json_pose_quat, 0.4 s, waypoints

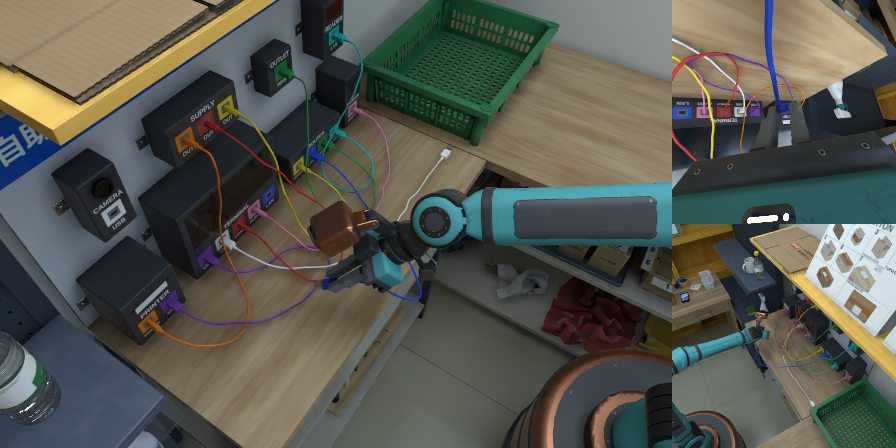R 760 154 126, 64 38 -67, -52 86 -1, 16. Camera 551 615 906, 26 -57 -78, -91 -42 0
{"arm": {"position": [0.760, 0.154, 0.126], "rotation": [0.393, -0.248, 0.879, 0.105], "gripper": 0.016}}

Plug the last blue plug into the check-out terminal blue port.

{"arm": {"position": [0.790, 0.030, 0.128], "rotation": [0.442, 0.021, 0.897, -0.016], "gripper": 0.000}}
